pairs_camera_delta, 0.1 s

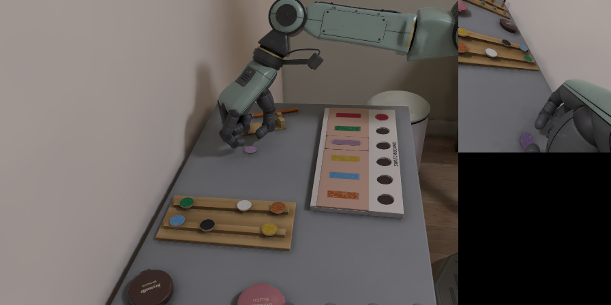R 45 -23 938, 12 81 57, -86 37 -34, 13, tips 22 34 129, 23 80 130, 8 52 89, -13 48 80. Base. Camera 548, -11 -81 -58

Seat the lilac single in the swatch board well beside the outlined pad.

position x=-5 y=+3 z=+2 rotation rx=+0.1 ry=-0.3 rz=+0.7 grip=+1 thumb thumb_x=+0 thumb_y=+0 thumb_z=+0 index index_x=+0 index_y=+0 index_z=+0 middle middle_x=+0 middle_y=+0 middle_z=+0 ring ring_x=+0 ring_y=+0 ring_z=+0 | base forward=+0 left=+0 turn_left=+0.0
